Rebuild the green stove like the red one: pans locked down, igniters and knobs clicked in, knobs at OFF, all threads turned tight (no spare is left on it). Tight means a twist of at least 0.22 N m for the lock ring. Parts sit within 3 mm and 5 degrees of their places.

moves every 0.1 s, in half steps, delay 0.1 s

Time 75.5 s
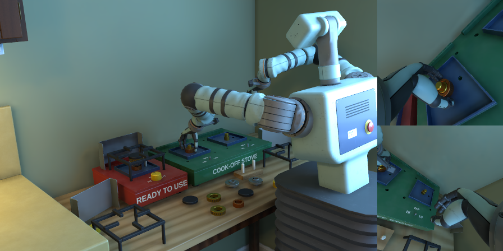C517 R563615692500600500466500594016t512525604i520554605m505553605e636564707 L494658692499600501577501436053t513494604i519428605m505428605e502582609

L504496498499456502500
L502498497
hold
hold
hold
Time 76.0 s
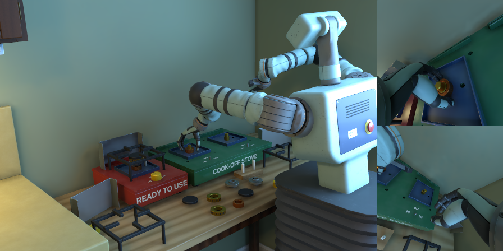C517 R563615692500600500466500594016t512525604i520554605m505553605e636564707 L494658692498600500594502466053t513494604i519428605m505428605e508583616

hold
Lt500494500i501505500m500505500
L502496497501498498500
L501496496t500494500i500505500m500505500
Lt500495500i500505500m500505500
Lt500496500i500505500m500505500
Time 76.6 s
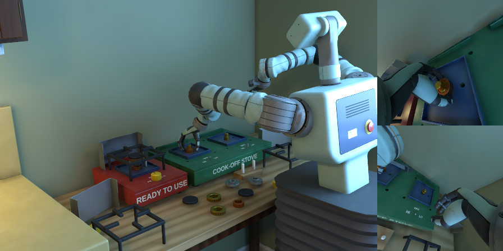C517 R563615692500600500466500594016t512525604i520554605m505553605e636564707 L494658692499600500594501467043t513489604i520432605m505433606e508583615

Lt500496500i500505500m500506500
Lt500496500i500505500m500501500
Lt500501500i500501500m500501499
Lt501487498i499507499m500507498
Lt502474493i498513497m500514495
hold
Lt502474492i498515496m500515495
L501496498502504501500
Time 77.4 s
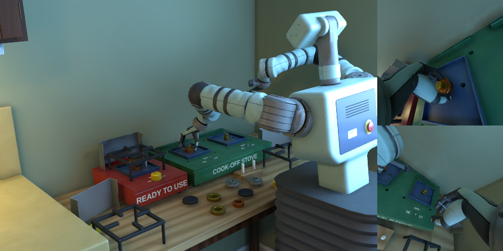C517 R563615692500600500466500594016t512525604i520554605m505553605e636564707 L494658692499600500594501467032t513483604i520438605m505438605e508583615

L501496498502516501500
L501496498500530500500i499514497m500514496
L503496499500538500500t502471490i499516496m500515495
L503496499500538500500t502467488i498518495m500517494e485498480
L503496499500538500500t502464486i498519495m499519493
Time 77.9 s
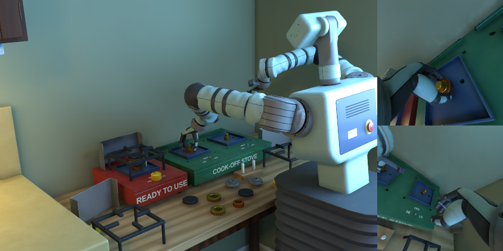C517 R563615692500600500466500594016t512525604i520554605m505553605e636564707 L494658692499600501584501446032t514483604i520438605m505439605e504583612

L503496499500538500500
L503496499500538500500m500518493
L504496498502538501500t500464485
L504496498502538501500
L504496501500540500500t497465485i498520494
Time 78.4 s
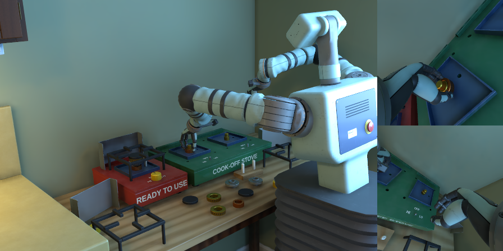C517 R563615692500600500466500594016t512525604i520554605m505553605e636564707 L494658691499600501560502420031t518483604i520438605m504440605e500583605

L504496501500540500500
L507496500501538498500t494465485
L506496499501528498500
L501496498500518500500t492466485
L502496497500516500500
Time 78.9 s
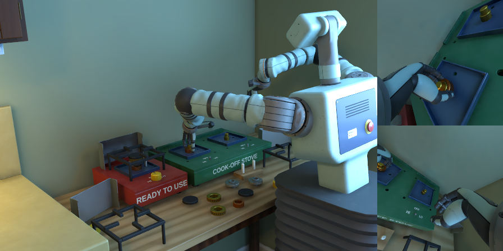C517 R563615692500600500466500594016t512525604i520554605m505553605e636564707 L494658692500600501534501406030t520482604i520439605m504440605e497584601

L502496497500496500500t490465485
hold
hold
Lt490465485i498518495
hold
L502496497500506500500
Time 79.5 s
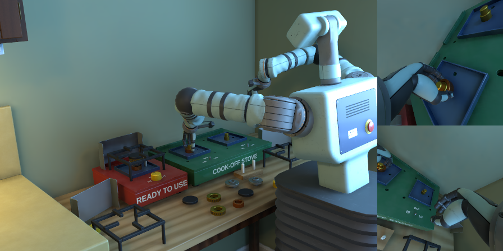C517 R563615692500600500466500594016t512525604i520554605m505553605e636564707 L494658692500600501535501406030t519482604i521439605m504439605e497585601

L501496498500516500500t489465485i497517495
L501496498500524500500
L501496496502526501500t487465485
L499496497502524501500
hold
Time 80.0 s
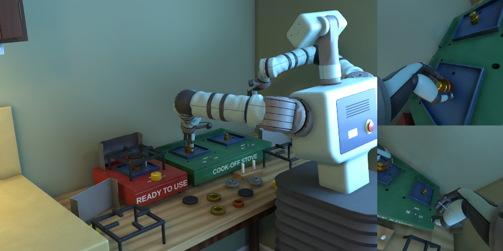C517 R563615692500600500466500594016t512525604i520554605m505553605e636564707 L494658692500600502521502402031t515483604i520439605m504440605e496586600

hold
hold
L504496498500504500500t496478494i499511498m501511497
Lt499496500i500502500m500502500
Lt500501500i500499500m500499500
Lt499501500i500499500m500498500
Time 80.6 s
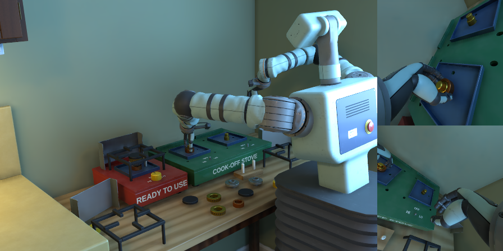C517 R563615692500600500466500594016t512525604i520554605m505553605e636564707 L494658692500600502517502402033t515485605i520438606m503439606e496586599

Lt498501500i500498500m500498500
Lt499502500i500498500m500498500
Lt499508499i500493499m501493499
Lt499509499i500490500m502488499
Lt499506500i500493500m502492500
Li500498500m501497500
